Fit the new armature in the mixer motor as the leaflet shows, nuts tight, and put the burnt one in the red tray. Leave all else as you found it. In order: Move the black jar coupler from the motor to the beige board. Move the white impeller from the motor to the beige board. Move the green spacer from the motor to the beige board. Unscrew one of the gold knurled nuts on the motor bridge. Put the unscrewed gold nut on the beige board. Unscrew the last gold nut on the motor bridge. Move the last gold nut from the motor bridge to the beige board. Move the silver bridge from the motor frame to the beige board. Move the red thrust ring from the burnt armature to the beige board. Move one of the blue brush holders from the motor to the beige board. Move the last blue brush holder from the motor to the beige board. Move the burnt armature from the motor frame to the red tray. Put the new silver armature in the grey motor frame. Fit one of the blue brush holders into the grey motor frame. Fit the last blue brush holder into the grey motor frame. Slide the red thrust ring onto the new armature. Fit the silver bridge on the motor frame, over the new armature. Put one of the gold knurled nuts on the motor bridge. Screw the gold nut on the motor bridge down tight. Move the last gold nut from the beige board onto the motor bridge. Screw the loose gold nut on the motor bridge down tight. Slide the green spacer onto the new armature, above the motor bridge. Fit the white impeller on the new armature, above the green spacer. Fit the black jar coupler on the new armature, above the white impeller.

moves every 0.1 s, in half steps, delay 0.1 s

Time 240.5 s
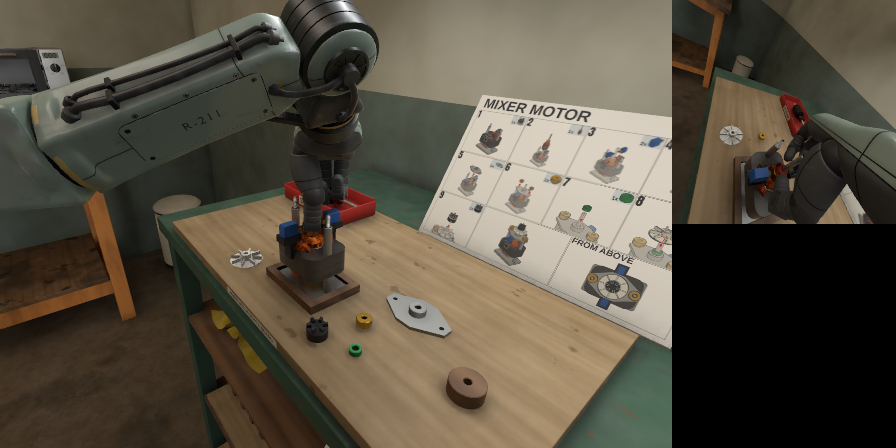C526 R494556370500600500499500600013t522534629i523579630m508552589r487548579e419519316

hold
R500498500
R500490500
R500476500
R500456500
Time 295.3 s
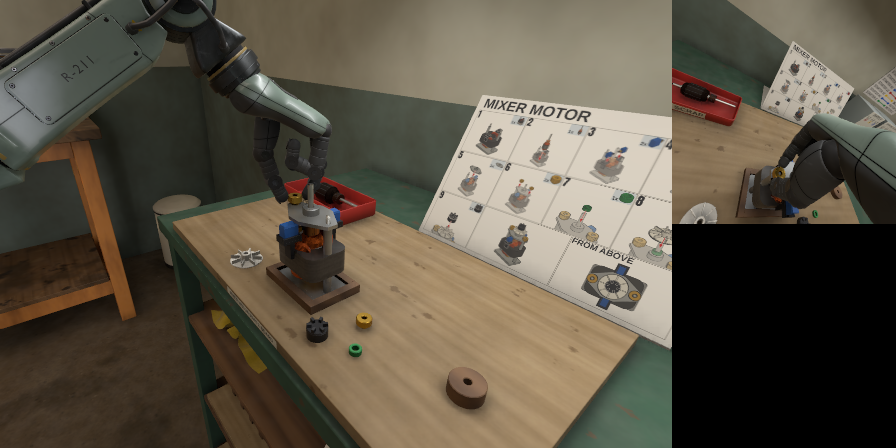C526 R487547377500600499593500538011t520536649i521577650m509554576r486552567e397528319

R500502500502426501500i500501500m500499505r500498504
R500500500502428501500m500498508r501497508
R500500500502426501500i499501500m500498509r501497508
R501500498500424500500t499500500m499500505r500499507
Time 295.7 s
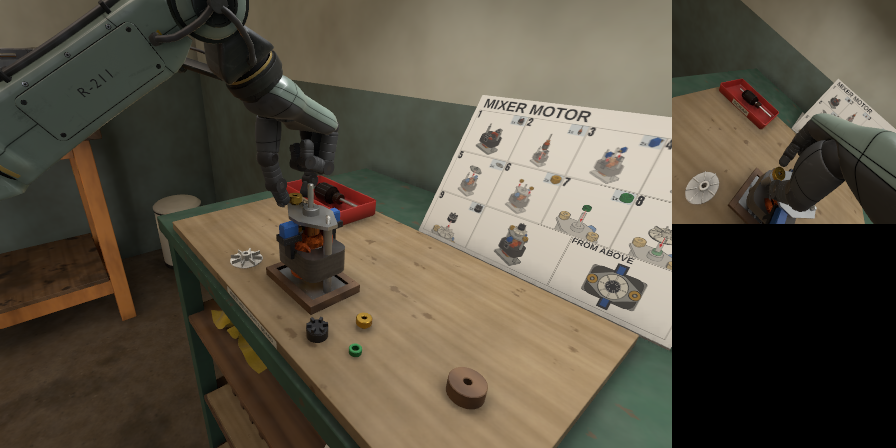C526 R487547377500600500558500581013t520533648i521578650m509552582r486549573e404526317

R501500498499420502500m499502504r500500505
R500500500501422503500m500500503r500500503
R502500501501424503500m500500503
R500500500501446503500m500500502
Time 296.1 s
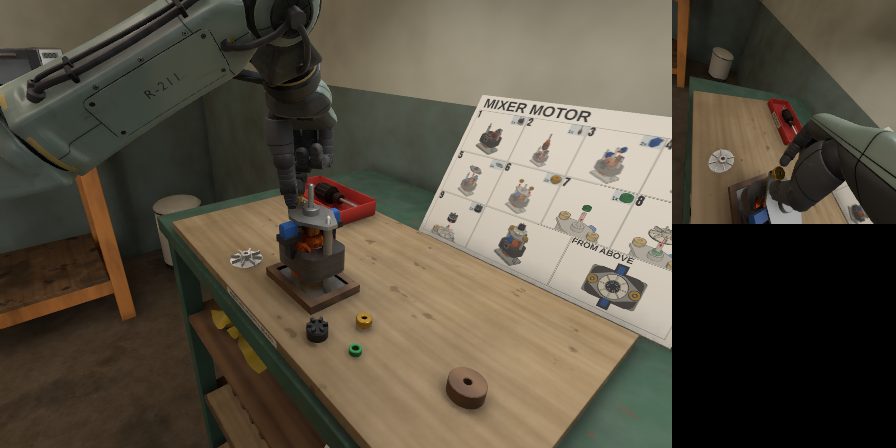C526 R487547377501600500502500600013t519533648i520579650m508552587r487549579e418519319

R498498499499476502500m500501502
R498500499
hold
hold
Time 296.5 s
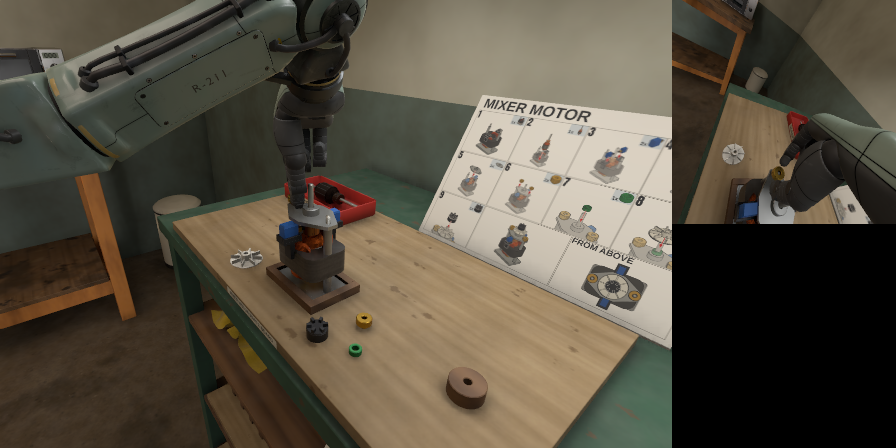C526 R487547377500600500484500599014t519533648i520579650m508553590r487549579e421517320

hold
hold
R500502500
hold
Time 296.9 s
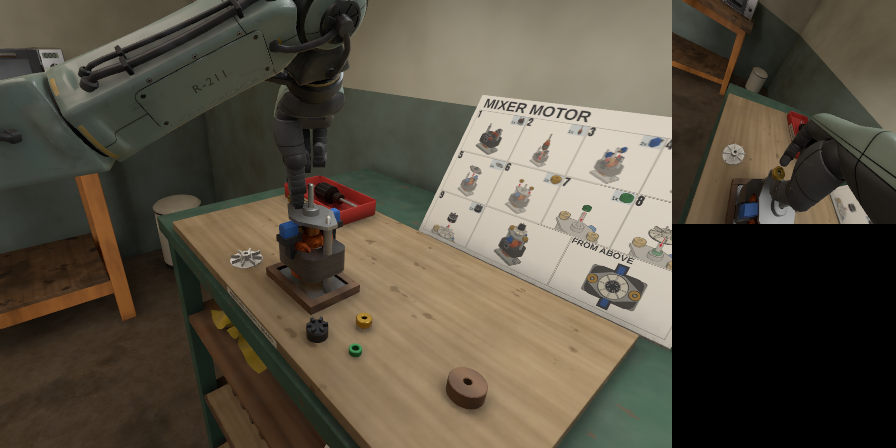C526 R487547378500600500485500599014t519533648i520579650m508553590r487549579e421517320

hold
hold
R500502500t500503500i500497500
Rt500505500i500496500
Ri500496500
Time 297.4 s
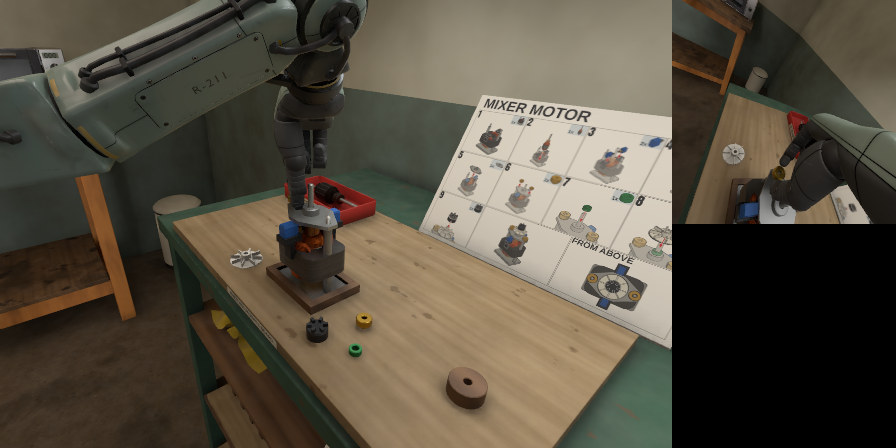C526 R487547378500600500485500599010t519536648i521577650m508553590r487549579e420517320

Rt500504500i500495500
Rt500499500i500495500
R500502500500506500500i500498500
R500502500500532500500t501505498i501495498m500500499
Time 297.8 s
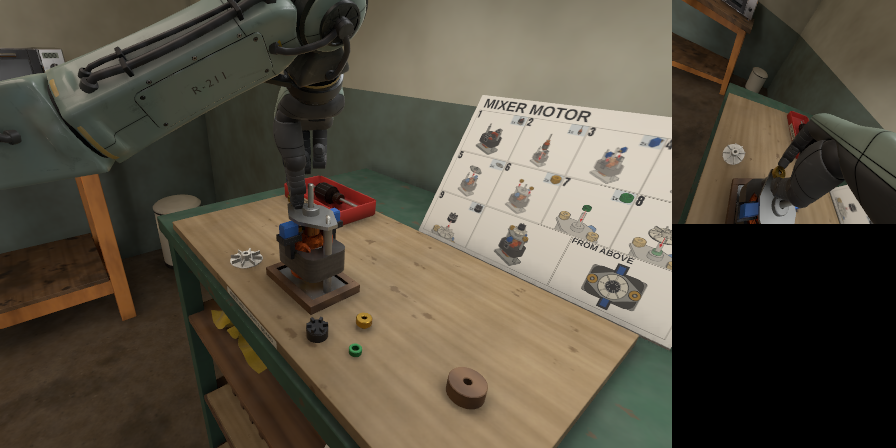C526 R487547378500600500487500599008t519536649i521573651m508553590r487549579e420518320

R501500498500558500500t501512497i502490496m500499496r500500497
R499498497501572498500t501516496i502486495
R499498497501578498500m500500496r500500496
R499498497501578498500t503513497m500500496r500500497
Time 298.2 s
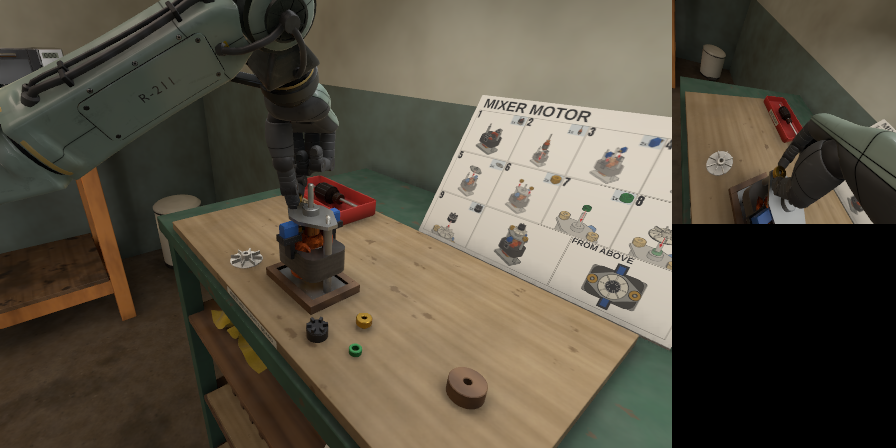C526 R487548377499600500538500593004t518540648i521572650m508552586r487549576e408524317

R500500500501574498500m500500496r500500497
R500500500500574500500m500500496r500500497
R498500499500572500500t503513496m500500496r500501497
R498500499499570497500
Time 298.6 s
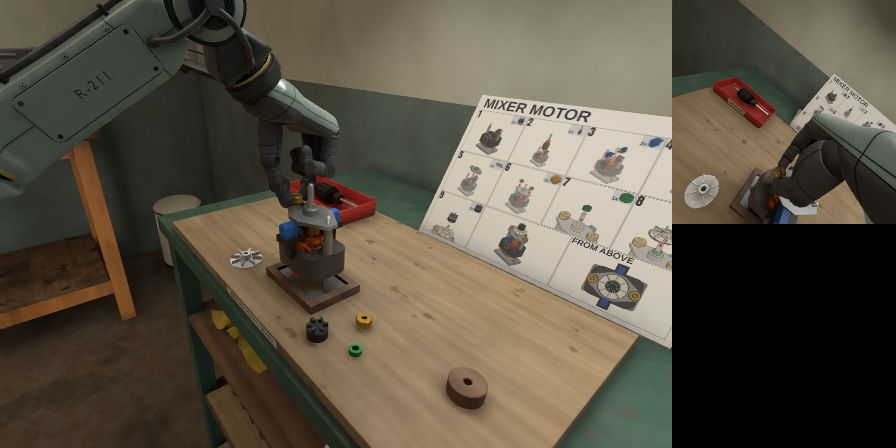C526 R487548377499600501582500558004t519539648i521572650m508553581r487549572e398528317

R498498499498570499500m500500496r500501497
R500498500498572499500
R500500500498570499500m500501497r500501497
R500498500498550499500
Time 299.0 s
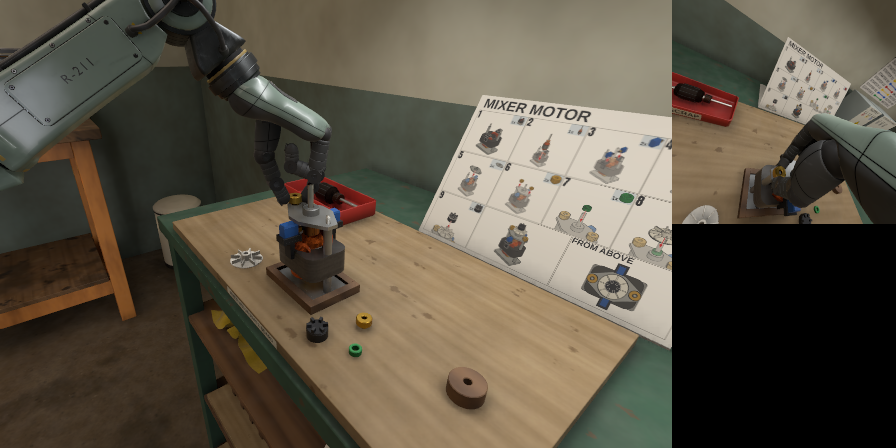C526 R487548377500600501600500507004t519539648i521572650m508553577r487550569e396528322

R500498500498520499500
R500498500498504499500
hold
Rt503512496i502488496m500501500r500501499
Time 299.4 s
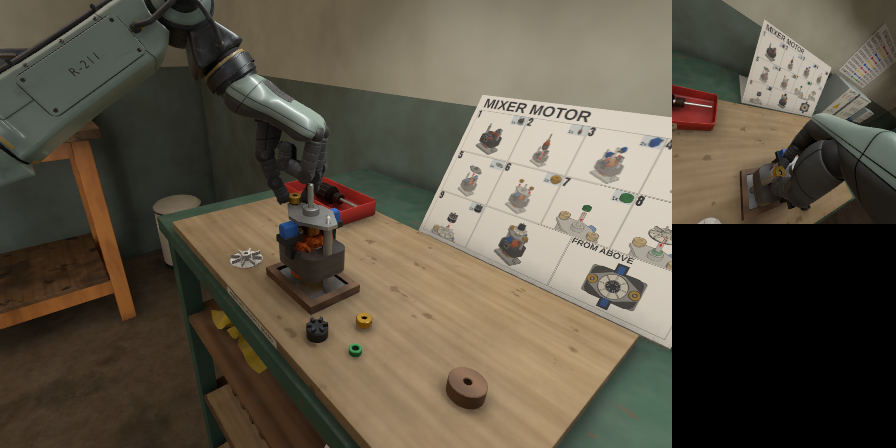C526 R487548377500600500600500497005t519539648i521572650m508553576r487551568e396527324

R500498500500502500500t501505499i501495499r500501500
R500498500500504500500t499500500i500501500m500499500r500499500
R500498500500504500500t500499500m500499500r500499501
hold
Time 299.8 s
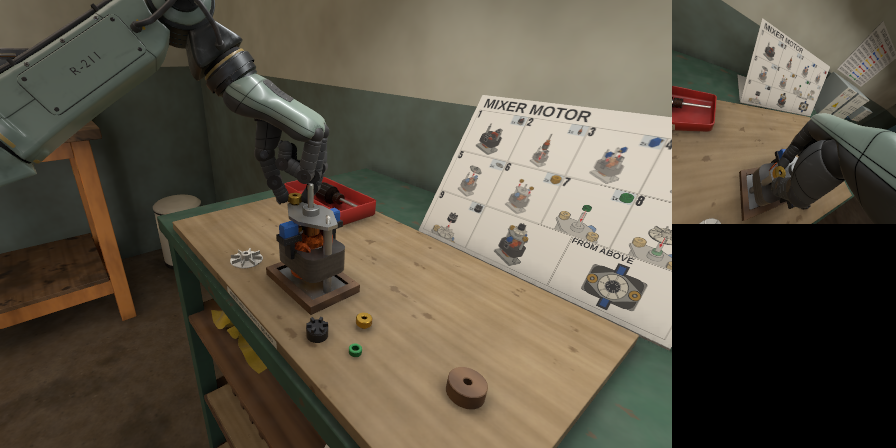C526 R487547377500600500600500495007t518538648i521574650m509553576r487551568e396527324

R500498500500480500500t501499500i500501500
R500498500500448500500t500499500i499502500
R501500498500432500500t500497500i499503500
R501500498502428501500
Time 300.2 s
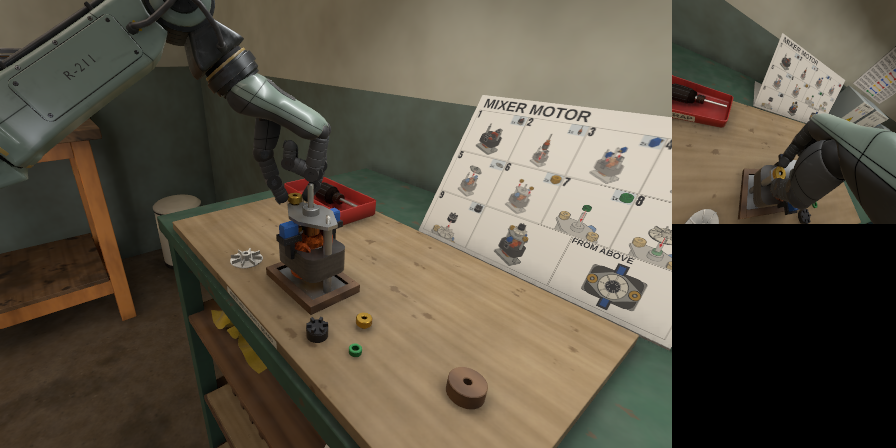C526 R487547377500600499596500527010t519536648i521576650m509553576r487551568e396528320

R502500501502428501500m500500502r500500501
R502500501500428500500t501499500i500501500m500497504r500498506
R500500500500428500500t501499500i500501500m500499508r500499506
R500500500502428501500i500501500m500500505r500499507
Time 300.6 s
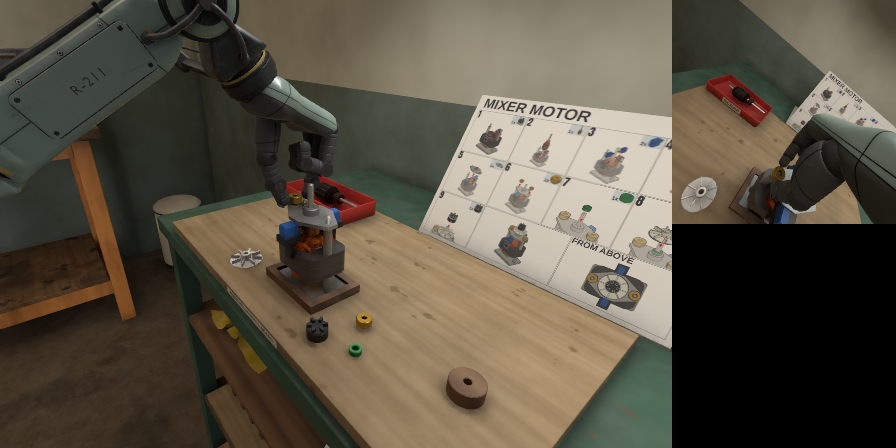C526 R487547377501600499567500574012t519534648i521578650m509551580r487549573e401527317

R500500500501424503500i500501500m500500504r500499506
R500498500501422503500m499502505
R502498501501422503500r500500503
R502500501501424503500m499501504
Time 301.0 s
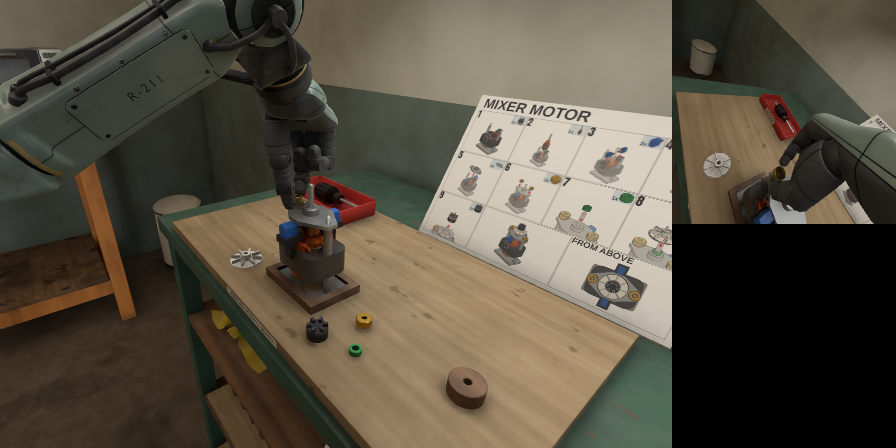C526 R487547377501600500514500599014t519534648i521579650m508553586r487548579e413522318

R500498500502436501500
R498498499502466501500m500500502
R498500499499492502500m500500502
hold
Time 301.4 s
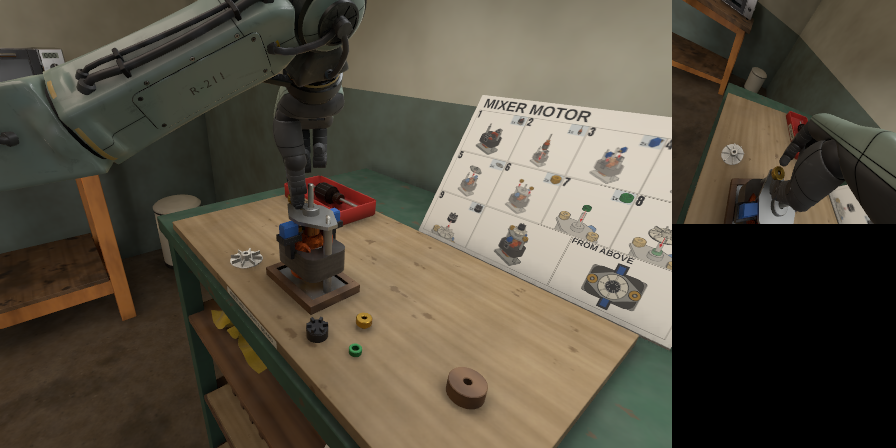C526 R487547377500600500485500599014t519533648i521579650m508553589r487549580e420518320

hold
Rt500502500i500498500
R500502500t500504500i500496500
R500502500i500496500
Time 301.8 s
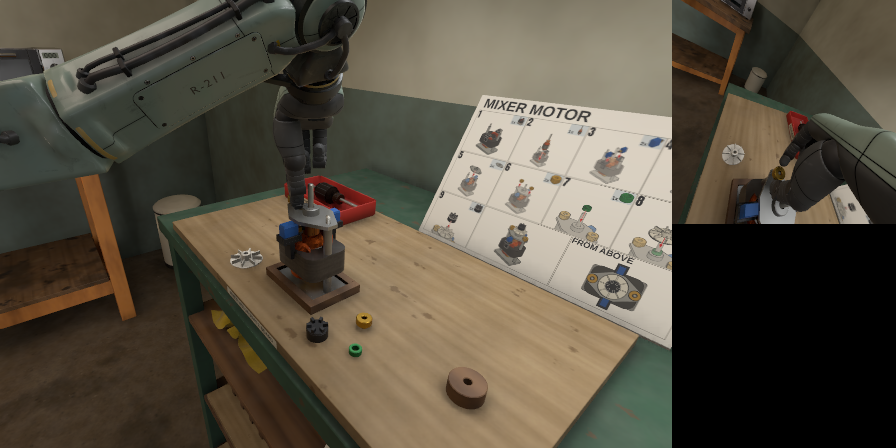C526 R487547377500600500485500599011t519535648i521578650m508552590r487549580e420518320

Rt500504500i500495500
Rt500503500i500495500
R500500500500504500500t500499500i501495500
R500500500500530500500t500502499i500497499m500500499
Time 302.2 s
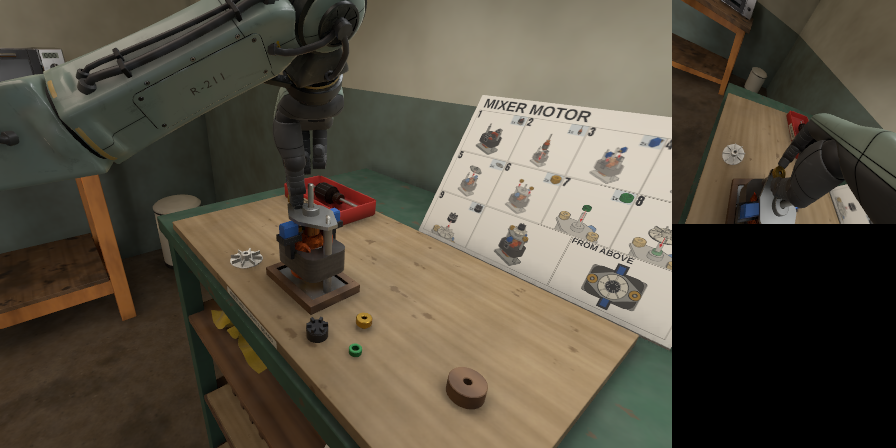C526 R487547378500600500487500599007t519537649i521574651m508553590r487549580e420518320

R501502498500558500500t501509498i501492497m500500496r500500497
R499500497500572500500t502515496i502487495r500500496
R499500497500578500500m500500496
R500500500501578498500t502514496i502486496m500500496r500500497
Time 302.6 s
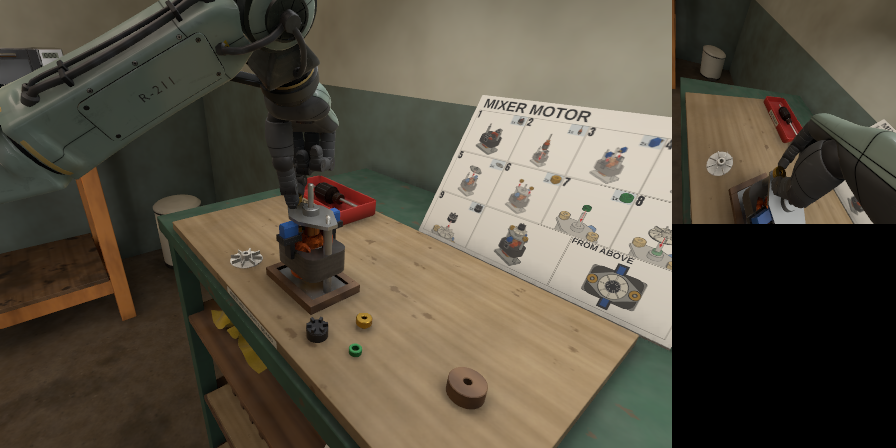C526 R487547377499600500538500593004t519539648i521572650m508553586r487549576e408524317

R498500499499574497500m500500496r500500497
R498500499499574497500t503514496m500500496r500500497
R498500499498572499500m500500496r500501497
R498500499500570500500r500501497
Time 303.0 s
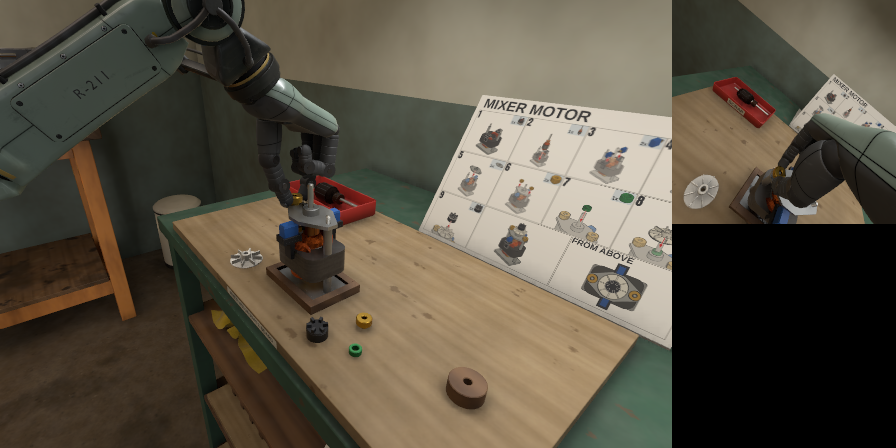C526 R487547377500600500582500557004t519539648i521572650m508553581r487549572e398528317

R500500500500570500500m500500497r500501497
R498500499498572499500m500500497r500501497
R498500499498570499500
R500500500498548499500m500501498r500501498
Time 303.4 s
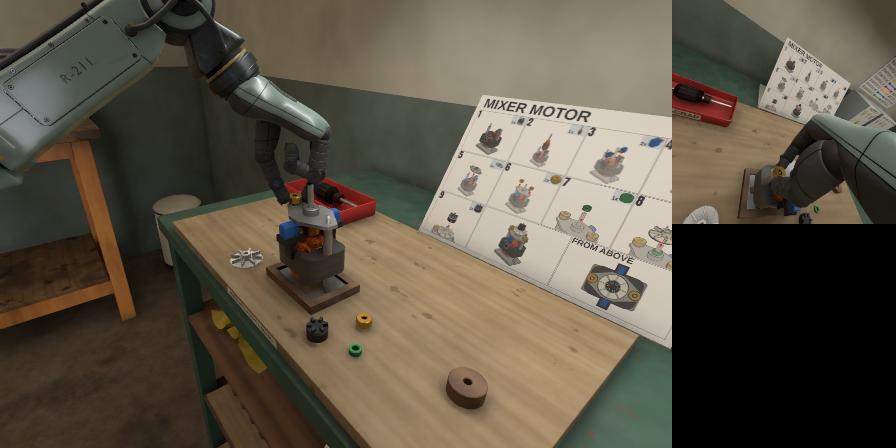C526 R487547377500600501600500506004t519539648i521572650m508553577r487550569e396528322

R500498500498520499500
hold
R500500500
Rt502513497i502488496r500501500
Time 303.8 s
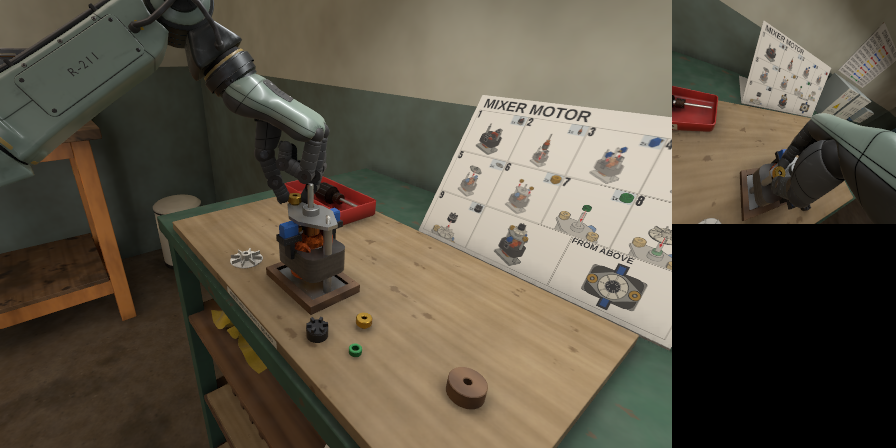C526 R487547377500600501600500498005t519539648i521572650m508554576r487551568e396527323

R500500500498502499500t501506498i501494498
R500500500500506500500t500499500i500501500r500499500
R500498500499506502500r500499500
hold
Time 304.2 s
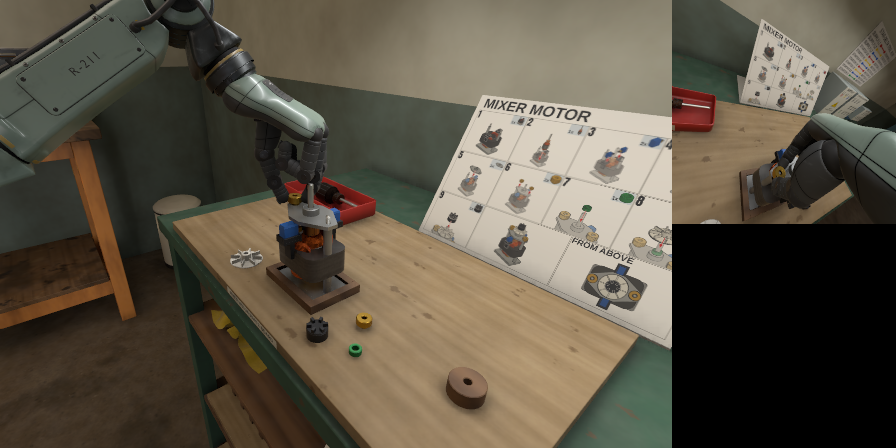C526 R487547377500600500600500494008t519538648i521574650m508554576r487551568e396527324

R500498500500478500500t501499500i500501500
R500498500500448500500t500498500i499502500
R500500500500432500500t500495500i499506500m500499502r500500502
R500500500502428501500t500496500i499505500m500501504r500499506
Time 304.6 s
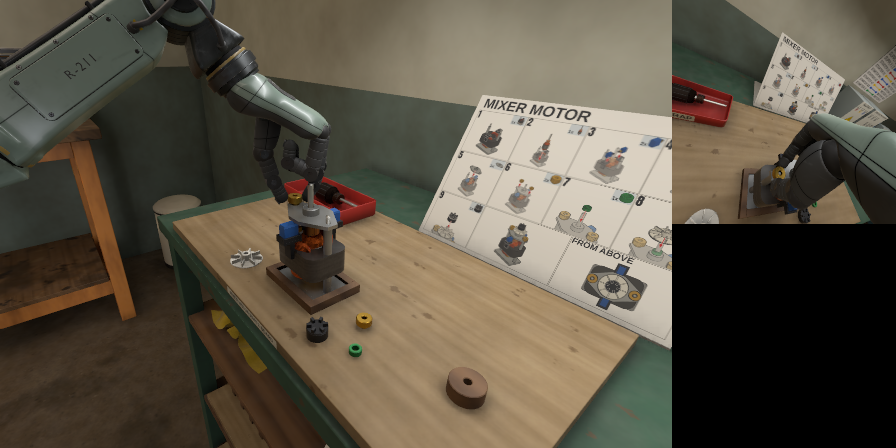C526 R487547377500600499596500527011t519535648i521576650m508554577r487551568e396528320

R502500501502428501500i500503500m500500506r500499506
R502500501503428499500t501500500m500499504r500499507
R502498501502428501500m500498508r500499506
R501498498502428501500m500498505r500499505
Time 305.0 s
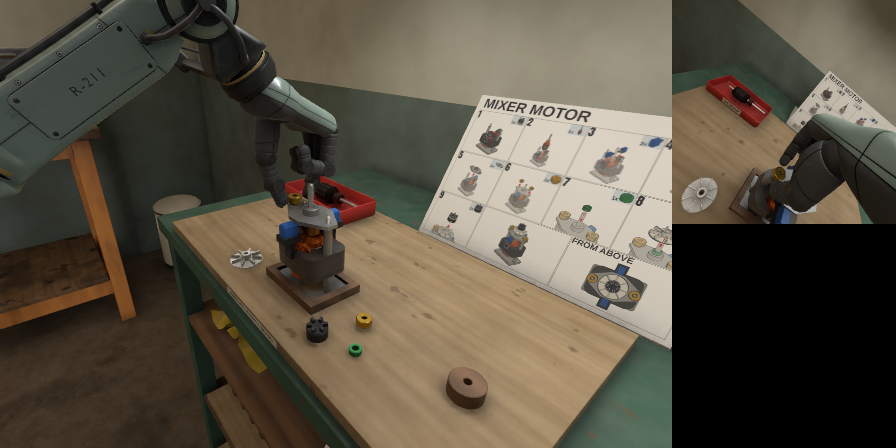C526 R487547377500600499567500574014t520533648i521580650m508553583r487549577e401527317

R501500498502424501500m500499505
R500500500499420502500m500500503
R501498503499422502500
R501498503501424503500
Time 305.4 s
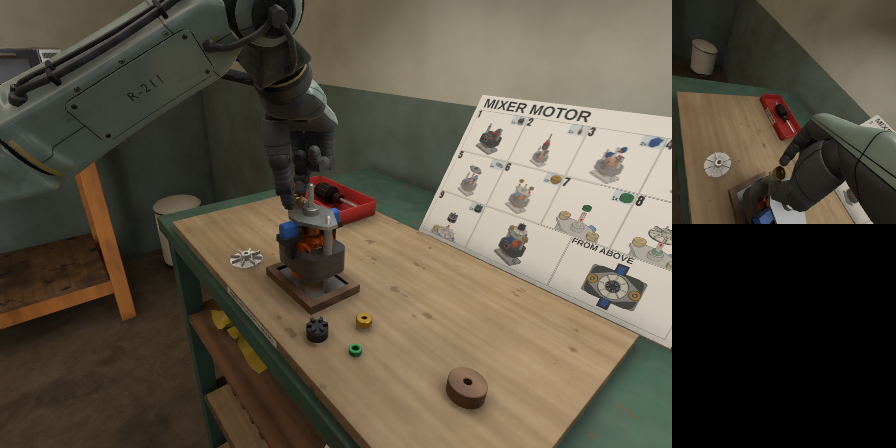C526 R487547377501600499514501599014t520533648i521580650m508552589r487549579e413522318

R500498500501438503500m500501501
R501498498502468501500
hold
hold
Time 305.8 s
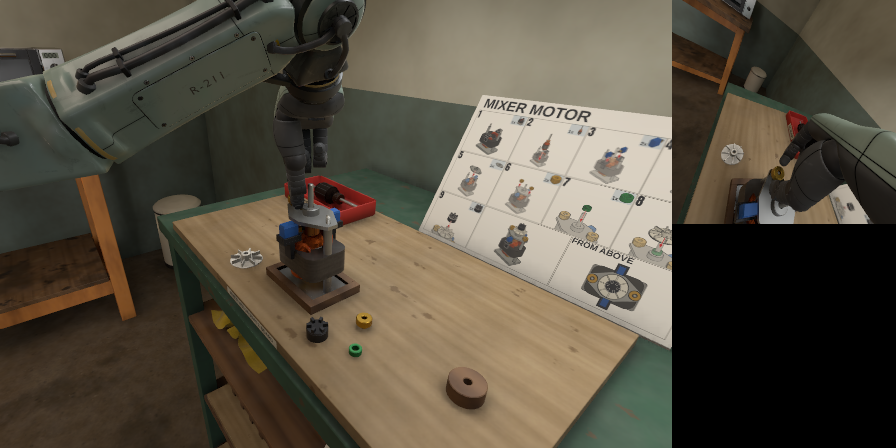C526 R487547377501600501485499599014t520533648i521580650m508552590r487549579e420518320

R498500499499500502500
hold
hold
R500502500t500502500i500496500
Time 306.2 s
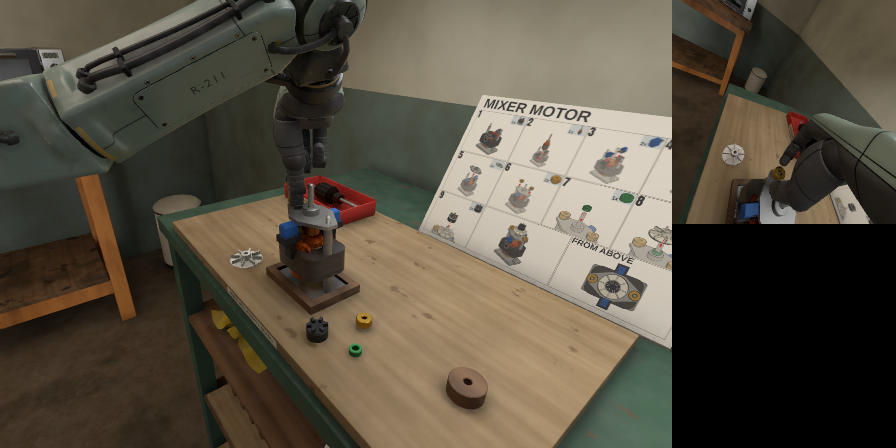C526 R487547377500600500485500599014t520533648i521580650m508553590r487549579e420517320

R499504502t500504500i501494500
Rt500504500i501494500
R500500500t500504500i501494500
Rt499504500i500494500
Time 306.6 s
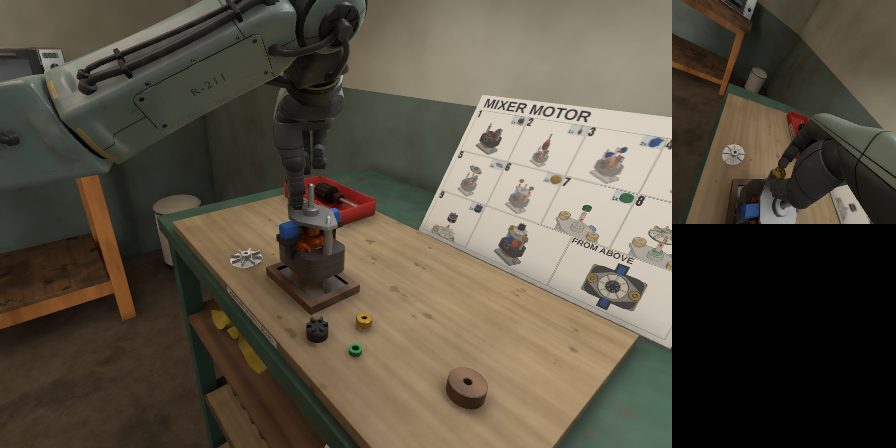C526 R487547378500600500485500599007t520537649i522574651m508553590r487549579e420517320

R500500500500506500500t500502500i500496499
R501500498500530500500t500507498i501491497m500500497r500500498
R501502498500558500500t501513496i502486495m500499496r500500496
R499500497498572499500t501514495i502485494
